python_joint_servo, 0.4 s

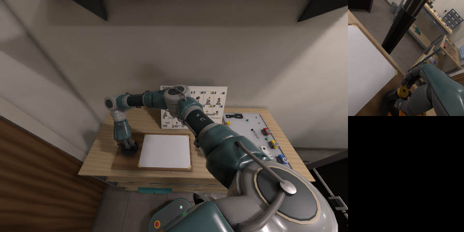R joints 77 11 -98 58 117 -93 -120, 507 20 125, 0 0 -100, -97 26 0, 30, tips 15 24 125, 23 70 125, 6 69 126, -10 41 66, -21 39 59. Torso joints 786. Base. Head -29 50. Camera 122 -39 703, 56 -31 -77, -49 -87 0
arm.servo_j([1.345, 0.187, -1.704, 1.007, 2.035, -1.618, -2.095])
arm.gripper.move(0.030)
arm.move_thumb(0.015, 0.024, 0.125)
arm.move_index(0.023, 0.070, 0.125)
arm.move_middle(0.006, 0.069, 0.126)
arm.move_ring(-0.010, 0.041, 0.066)
arm.move_little(-0.021, 0.039, 0.059)
torso.move(0.786)
base.move(0.000, 0.000, 0.000)
head.move(-0.507, 0.871)

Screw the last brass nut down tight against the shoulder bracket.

arm.servo_j([1.344, 0.186, -1.704, 1.007, 2.034, -1.617, -2.096])
arm.gripper.move(0.007)
arm.move_thumb(0.015, 0.032, 0.124)
arm.move_index(0.023, 0.064, 0.126)
arm.move_middle(0.006, 0.063, 0.126)
head.move(-0.506, 0.872)
